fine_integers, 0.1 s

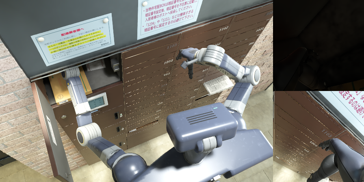R 426 -210 1428, 0 0 -100, 100 0 0, 96, tips 15 -12 123, 21 106 124, 4 106 125, -13 107 122, -28 104 102. L 832 331 1330, 63 16 -76, -73 -19 -65, 72, tips 15 -4 125, 21 -91 126, 4 -91 125, -13 -92 122, -28 -94 108. Camera -76 269 2338, 45 -21 -87, -40 -92 2
42585,-21031,142832,-22210,-22194,29,9600,1492,-1201,12307,2112,10562,12425,393,10631,12533,-1256,10666,12163,-2816,10434,10224,83178,33138,132968,-19991,15401,-5705,7228,1548,-406,12453,2104,-9128,12558,403,-9140,12545,-1253,-9242,12188,-2772,-9354,10765

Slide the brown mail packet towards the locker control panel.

42584,-20991,142837,-22218,-22199,22,9600,1492,-1200,12307,2113,10562,12425,393,10631,12533,-1256,10666,12164,-2816,10434,10224,80391,33162,132792,-20010,15440,-5676,7559,1447,-57,12453,2099,-9082,12551,407,-9156,12546,-1249,-9180,12182,-2767,-9375,10747
